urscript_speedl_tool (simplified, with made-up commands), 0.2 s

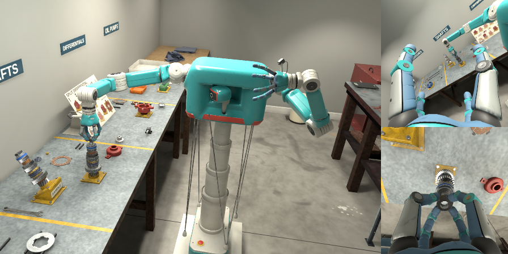R -419 732 1353, 1 100 -1, 71 0 71, 28, tips 0 -21 122, 18 0 121, 0 21 122, -19 0 122. L 288 391 1267, -98 14 13, 11 -12 99, 126, tips 0 73 123, 73 0 123, 0 -73 123, -73 0 123. Base. Camera 957, 3 43 90, 100 -6 0

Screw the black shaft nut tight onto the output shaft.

right: speedl(in_tool([0.009, -0.008, 0.029, 0.00, 0.00, 0.00]), a=5)
right: rq_move(228)
right: set_thumb([0.000, 0.000, 0.000])
right: set_index([0.000, 0.000, 0.000])
right: set_middle([0.000, 0.000, 0.000])
right: set_ring([0.000, 0.000, 0.000])
left: speedl(in_tool([0.000, 0.000, 0.000, 0.00, 0.00, 0.00]), a=5)
left: rq_move(0)
left: set_thumb([0.000, 0.000, 0.000])
left: set_index([0.000, 0.000, 0.000])
left: set_middle([0.000, 0.000, 0.000])
left: set_ring([0.000, 0.000, 0.000])
set_base([0.000, 0.000, 0.00])
